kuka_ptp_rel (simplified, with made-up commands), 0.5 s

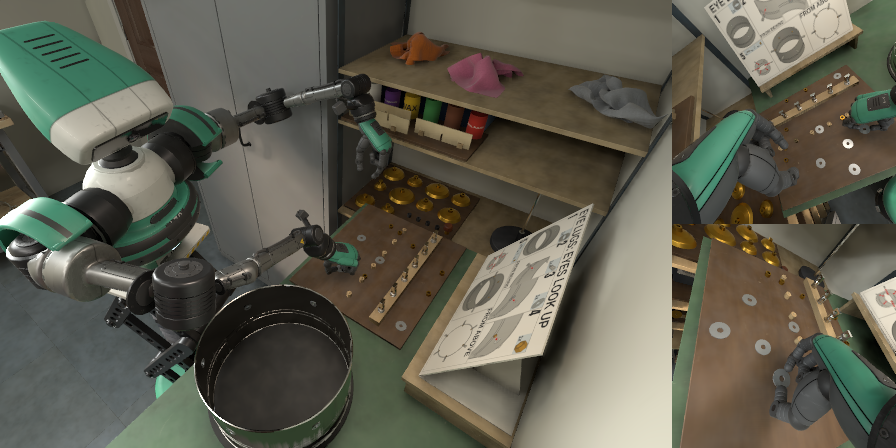R joints 96 4 -112 85 66 -42 57, 466 163 26, -5 3 -100, 77 64 -2, 11, tips 17 28 107, 18 65 108, 6 44 64, -10 42 57, -22 41 52. L joints 80 73 -54 96 92 -85 11, 481 343 254, -18 -11 -98, -95 26 15, 17, tips 15 -24 124, 15 -69 126, 6 -43 74, -10 -41 66, -22 -39 59. Torso joints 346. Base. Camera 668 -486 833, -24 70 -68, 95 32 0

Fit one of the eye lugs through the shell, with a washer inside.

R: PTP_REL {A1 4.65, A2 11.89, A3 5.84, A4 7.28, A5 15.74, A6 -6.07, A7 8.50}
R: GRIP(7.2)
R: SET_thumb({thumb_x 0.1, thumb_y 0.9, thumb_z 0.0})
R: SET_index({index_x 0.7, index_y -2.0, index_z 0.5})
R: SET_middle({middle_x 0.0, middle_y -0.6, middle_z 1.1})
R: SET_little({little_x 0.0, little_y -0.9, little_z 1.0})
L: PTP_REL {A1 1.55, A2 -17.17, A3 -6.32, A4 -20.82, A5 -10.16, A6 9.71, A7 -9.83}
L: GRIP(17.4)
SET_torso({t1 -1.2})
